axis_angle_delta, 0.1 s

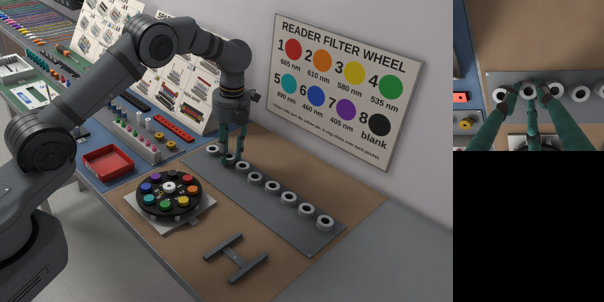R 642 -184 24, 1 0 -100, 35 -94 0, 36. Base. Camera -197 -570 705, 73 35 -59, 44 -90 3

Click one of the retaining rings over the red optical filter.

position: -0.8 0.2 2.4; rotation: -0.55 0.39 0.74 0.3; gripper: 2.8
